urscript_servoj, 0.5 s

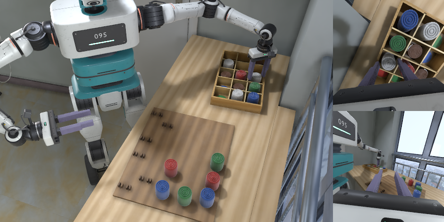R joints 66 69 -90 103 -1 58 -114, 398 -114 1040, -3 100 0, 100 3 0, 44. L joints 118 110 -121 68 -98 83 -40, 193 740 852, 0 0 -100, -2 -100 0, 67. Torso joints 377. Base. Camera 1249 -84 1935, -65 21 -73, 31 95 0
servoj([1.1497, 1.2004, -1.5725, 1.7914, -0.0174, 1.0107, -1.9843]) # right
rq_move(167) # right
servoj([2.0641, 1.9262, -2.1035, 1.1952, -1.7033, 1.4500, -0.6948]) # left
rq_move(122) # left
set_torso([0.377])
set_base([0.000, 0.000, 0.0000])

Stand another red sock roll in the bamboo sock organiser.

servoj([1.1496, 1.2000, -1.5725, 1.7905, -0.0173, 1.0112, -1.9843]) # right
servoj([2.0167, 1.9384, -1.9592, 1.2882, -1.7309, 1.5577, -0.6352]) # left
set_base([0.000, 0.000, 0.0005])
